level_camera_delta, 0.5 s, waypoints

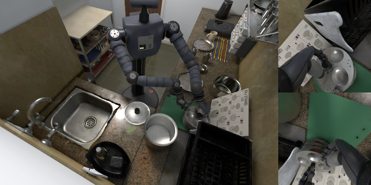R 374 912 506, 66 21 -72, -15 98 15, 0, tips 15 42 123, 21 53 125, 4 53 124, -13 54 122, -28 52 109. L 434 879 445, 0 100 0, -73 0 68, 25, tips 17 -27 124, 23 -67 126, 6 -66 124, -10 -41 57, -21 -40 52. Base. Camera 1028, 1 81 59, 100 -1 0

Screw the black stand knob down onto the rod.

R499500500501500500500t504535480i498478488m502487492r501492496l500500500 L501501500500572500485t502458479i497526490m500519491r500498499l500500500 B500500500
